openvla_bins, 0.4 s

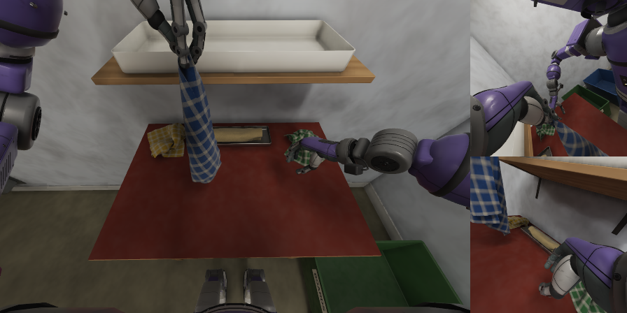R 189 25 495, -30 59 75, -43 -79 44, 30, tips 15 24 124, 21 69 125, 4 69 125, -13 70 122. L -75 -153 239, 20 63 75, -97 1 24, 0, tips 13 -49 123, 25 -46 124, 4 -51 127, -13 -47 122. Base. Head 0 54. Camera 568, 0 -58 -81

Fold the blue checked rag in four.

128 128 128 128 128 128 80 128 128 128 128 128 128 128 128 128 128 128 128 129 128 128 129 131 134 0 128 128 128 128 128 128 128 128 128 128 128 128 128 128 128 128 128
